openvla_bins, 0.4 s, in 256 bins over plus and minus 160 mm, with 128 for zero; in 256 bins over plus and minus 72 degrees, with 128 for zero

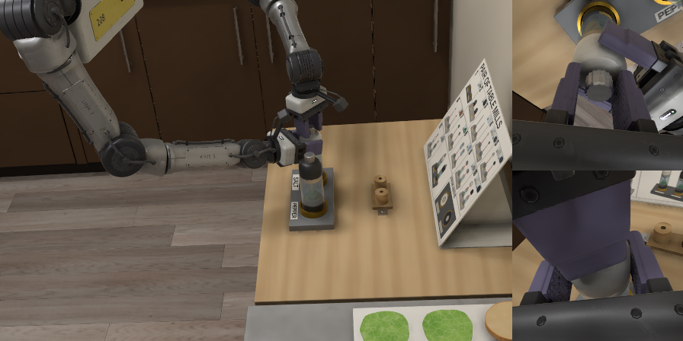R 138 -73 2087, 90 -19 40, 44 47 -76, 55. L 132 -107 2066, 11 82 57, -74 45 -50, 34. Base. Camera 2127, -11 -81 -57

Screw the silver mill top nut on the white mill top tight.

128 128 128 128 128 128 121 127 129 127 122 88 100 91 128 128 128
